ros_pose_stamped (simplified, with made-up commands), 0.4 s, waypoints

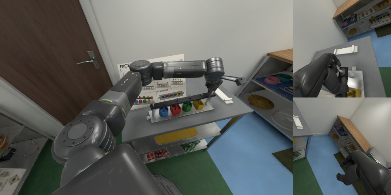R 475 -371 323, 0 0 -100, 100 0 0, 12, tips 14 28 125, 15 66 126, 6 43 74, -10 41 66, -22 39 60. L 635 164 102, -2 -3 -100, -100 -3 2, 23, tips 17 -20 107, 16 -74 107, 6 -44 72, -10 -40 63, -22 -41 56. Base. Head 50 41. Camera 97 64 520, 42 58 -70, 76 -64 -8
right_pose: {position: {x: 0.4746, y: -0.3709, z: 0.3226}, orientation: {x: 0.707, y: 0.707, z: 0.003, w: 0.000}}
right_gripper: {position: 0.0116}
right_thumb: {thumb_x: 0.0144, thumb_y: 0.0280, thumb_z: 0.1248}
right_index: {index_x: 0.0149, index_y: 0.0659, index_z: 0.1256}
right_middle: {middle_x: 0.0064, middle_y: 0.0433, middle_z: 0.0743}
right_ring: {ring_x: -0.0098, ring_y: 0.0406, ring_z: 0.0660}
right_little: {little_x: -0.0215, little_y: 0.0393, little_z: 0.0598}
left_pose: {position: {x: 0.6350, y: 0.1639, z: 0.1022}, orientation: {x: 0.717, y: -0.697, z: 0.001, w: 0.018}}
left_gripper: {position: 0.0233}
left_thumb: {thumb_x: 0.0165, thumb_y: -0.0203, thumb_z: 0.1066}
left_index: {index_x: 0.0165, index_y: -0.0737, index_z: 0.1072}
left_middle: {middle_x: 0.0063, middle_y: -0.0435, middle_z: 0.0718}
left_ring: {ring_x: -0.0101, ring_y: -0.0396, ring_z: 0.0629}
left_little: {little_x: -0.0220, little_y: -0.0405, little_z: 0.0561}
base: {forward: 0.0000, left: 0.0000, turn_left: 0.000}
head: {pan: 0.874, tilt: 0.712}

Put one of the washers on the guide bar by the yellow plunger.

right_pose: {position: {x: 0.4749, y: -0.3711, z: 0.3224}, orientation: {x: 0.707, y: 0.707, z: 0.003, w: 0.001}}
right_thumb: {thumb_x: 0.0145, thumb_y: 0.0279, thumb_z: 0.1248}
right_index: {index_x: 0.0148, index_y: 0.0657, index_z: 0.1256}
right_middle: {middle_x: 0.0063, middle_y: 0.0433, middle_z: 0.0741}
right_little: {little_x: -0.0210, little_y: 0.0391, little_z: 0.0591}
left_pose: {position: {x: 0.6354, y: 0.1638, z: 0.1019}, orientation: {x: 0.717, y: -0.697, z: 0.001, w: 0.018}}
left_gripper: {position: 0.0025}
left_thumb: {thumb_x: 0.0175, thumb_y: -0.0351, thumb_z: 0.1020}
left_index: {index_x: 0.0186, index_y: -0.0590, index_z: 0.1020}
left_middle: {middle_x: 0.0063, middle_y: -0.0435, middle_z: 0.0708}
left_ring: {ring_x: -0.0101, ring_y: -0.0402, ring_z: 0.0619}
left_little: {little_x: -0.0210, little_y: -0.0395, little_z: 0.0569}
head: {pan: 0.872, tilt: 0.712}
